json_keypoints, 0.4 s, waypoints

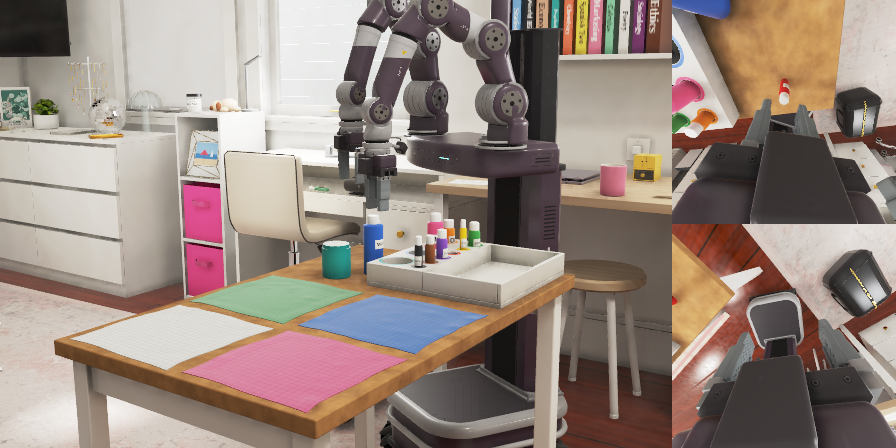R 333 -111 160, 0 0 -100, 0 -100 0, 94. L 386 153 127, 0 1 -100, 19 -98 -1, 36. Base. Camera 1255 1928 465, -39 -90 -19, -92 40 -2
{"right": {"points": [332.9, -110.7, 279.7, 332.6, -53.8, 159.7, 332.6, -167.8, 159.8]}, "left": {"points": [385.6, 152.2, 247.2, 391.3, 125.5, 127.1, 380.9, 180.6, 127.4]}, "base": [0.0, 0.0, 0.000]}

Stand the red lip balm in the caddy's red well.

{"right": {"points": [332.4, -110.6, 279.9, 332.3, -53.6, 159.8, 332.3, -167.6, 159.9]}, "left": {"points": [385.3, 152.6, 187.0, 390.9, 125.2, 67.0, 381.0, 180.4, 67.0]}}
